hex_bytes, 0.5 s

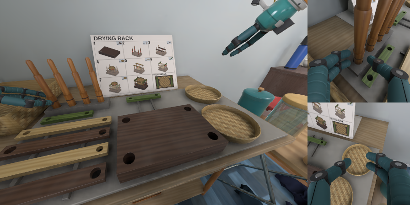R 280 47 418, -38 77 52, 81 0 59, 29, tips 0 -24 146, 12 23 147, -12 23 147. L -379 188 302, 48 58 66, 81 -1 -58, 33, tips 0 26 146, 12 -24 146, -12 -24 146. Base. Head -16 33. Camera 264, 0 55 84, 100 0 0

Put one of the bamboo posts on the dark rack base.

800800800800800800C35800800800800800800800800800840805897800800800C968007C17FC800836804800836804800800800800800
